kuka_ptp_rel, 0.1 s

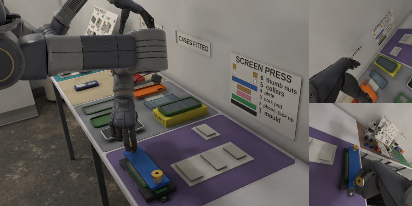R joints 2 80 -112 78 94 -102 -165, 373 -74 70, 0 -1 -100, -47 -88 1, 24, tips 15 27 124, 24 66 126, 6 67 126, -10 40 66, -22 39 60. L joints 45 67 -45 92 56 -95 6, 555 251 312, 0 -1 -100, -95 31 0, 96, tips 15 12 123, 21 -106 124, 4 -106 125, -13 -107 122, -28 -104 102. Torso joints 665. Base. Camera 108 -877 610, 36 82 -44, 89 -44 -9

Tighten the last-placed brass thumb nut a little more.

R: GRIP(24.1)
R: SET_thumb({thumb_x 0.0, thumb_y -4.1, thumb_z 0.1})
R: SET_index({index_x 0.1, index_y -2.8, index_z -0.9})
R: SET_middle({middle_x 0.0, middle_y -2.8, middle_z 0.1})
